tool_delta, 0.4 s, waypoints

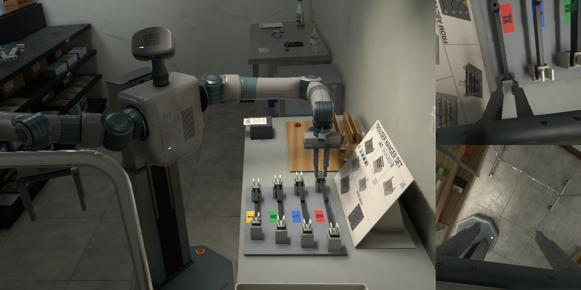R -509 691 978, 0 100 0, -97 0 -26, 128. L 329 881 1385, 0 100 0, -100 0 9, 22. Base. Camera 974, -4 47 88, 100 8 0

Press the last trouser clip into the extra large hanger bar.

R501499499500500500500 L500500494500500500478 B500500500
